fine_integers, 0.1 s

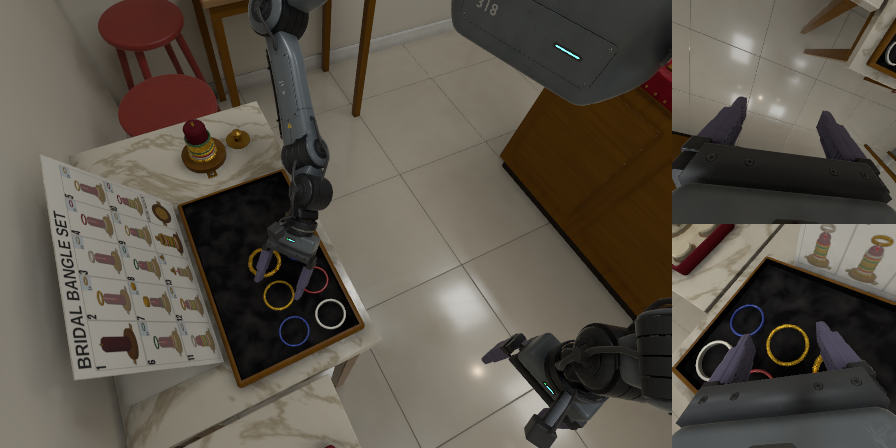R 509 -94 56, 69 30 -65, 39 -92 0, 82. L 376 325 228, 3 -4 -100, -12 -99 3, 94. Base. Camera 643 169 829, -37 -33 -87, -73 68 5
50930,-9415,5631,-26566,-5420,-12142,8187,37620,32546,22793,31014,-1872,480,9400,0,0,0

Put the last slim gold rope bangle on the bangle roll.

51714,-9017,3823,-26555,-5415,-12151,8187,37629,32581,22791,31016,-1874,482,9400,6,-10,3
